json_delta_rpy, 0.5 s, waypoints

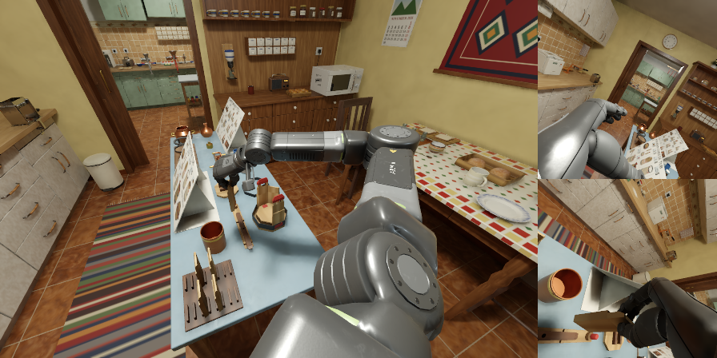R 460 -426 266, 26 -31 -91, 83 55 5, 3, tips 14 36 125, 25 53 126, 6 55 125, -10 43 56, -22 42 51. L 497 12 527, 22 -93 -28, -96 -14 -26, 96, tips 15 12 123, 21 -106 124, 4 -106 125, -13 -107 122, -28 -104 102. Base. Head -55 37. Camera 42 -73 688, 46 -65 -60, -81 -58 0

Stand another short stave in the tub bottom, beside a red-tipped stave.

{"right": {"position": {"x": 10.7, "y": -103.5, "z": -44.7}, "rotation": {"roll": -0.1, "pitch": -0.3, "yaw": -10.3}, "grip": 0.00, "thumb": {"thumb_x": 2.5, "thumb_y": 14.2, "thumb_z": -4.8}, "index": {"index_x": -2.3, "index_y": -8.4, "index_z": -3.1}, "middle": {"middle_x": -0.3, "middle_y": -6.2, "middle_z": -2.8}, "ring": {"ring_x": -0.1, "ring_y": 0.3, "ring_z": -0.2}, "little": {"little_x": 0.4, "little_y": 0.0, "little_z": 0.0}}, "left": {"position": {"x": 0.2, "y": -0.3, "z": -0.1}, "rotation": {"roll": 0.1, "pitch": 0.0, "yaw": 0.0}}, "base": {"forward": 0.0, "left": -0.2, "turn_left": 0.0}, "head": {"pan": -0.1, "tilt": 0.1}}
